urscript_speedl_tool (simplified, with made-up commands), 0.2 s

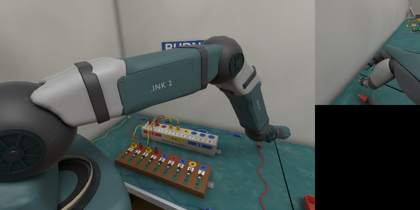R 489 421 596, 23 61 76, 97 -5 -25, 14, tips 15 26 124, 15 67 125, 6 44 74. Base. Camera 508, -2 39 92, 100 6 0

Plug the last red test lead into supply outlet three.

speedl(in_tool([-0.119, 0.012, 0.097, -0.01, 0.22, 0.27]), a=5)
rq_move(218)
set_thumb([0.000, 0.000, 0.000])
set_index([0.000, 0.000, 0.000])
set_middle([0.000, 0.000, 0.000])
set_base([0.000, 0.000, 0.00])
